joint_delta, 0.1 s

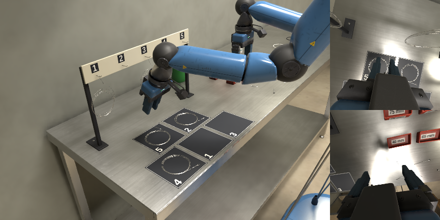R joints -22 22 86 0 -109 22, 529 -33 132, 0 0 -100, 0 -100 0, 94. L joints 29 22 77 14 -78 -29, 608 446 105, 44 -4 -90, 0 -100 4, 26. Torso joints 795. Base. Camera 2 996 553, 61 -62 -49, -74 -67 -7

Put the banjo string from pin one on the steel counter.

L541479554566525464500 B500500500
